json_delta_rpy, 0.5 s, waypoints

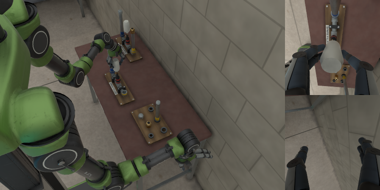R 582 -236 1008, 55 -11 -83, 82 -13 56, 126, tips 0 -75 146, 12 74 147, -12 74 147. L 496 576 971, -4 1 -100, 100 -5 -4, 36, tips 0 28 145, 12 -26 146, -12 -25 146. Base. Camera 154 -593 2129, 26 58 -78, 90 -43 -1

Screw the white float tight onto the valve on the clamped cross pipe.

{"right": {"position": {"x": -0.4, "y": 0.0, "z": 0.3}, "index": {"index_x": 0.0, "index_y": -0.1, "index_z": 0.0}, "middle": {"middle_x": 0.0, "middle_y": -0.1, "middle_z": 0.0}}, "left": {"position": {"x": -0.7, "y": -0.3, "z": -0.2}, "rotation": {"roll": -0.3, "pitch": -0.8, "yaw": -74.9}, "grip": 0.17, "thumb": {"thumb_x": 0.0, "thumb_y": -10.6, "thumb_z": -2.5}, "index": {"index_x": 0.0, "index_y": 7.7, "index_z": -1.8}, "middle": {"middle_x": 0.0, "middle_y": 7.8, "middle_z": -1.8}}, "base": {"forward": 0.1, "left": 0.0, "turn_left": 0.0}}
